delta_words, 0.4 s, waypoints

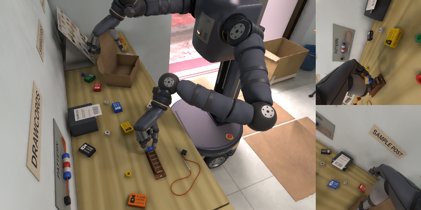R -195 398 738, 0 100 0, -95 0 -30, 96, tips 15 -12 123, 21 106 124, 4 106 125, -13 107 122, -28 104 102. L -23 580 418, 20 83 -52, 93 1 37, 5, tips 16 -33 124, 16 -61 126, 6 -44 67, -10 -42 59, -22 -40 54. Base. Camera 628, 1 68 73, 100 -1 0

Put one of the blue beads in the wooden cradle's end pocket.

R right 0 L right 1 down 3 near 2 tipnear 1 tipright 1 close 5t500494499i501506498m500500500r500500499l500500500
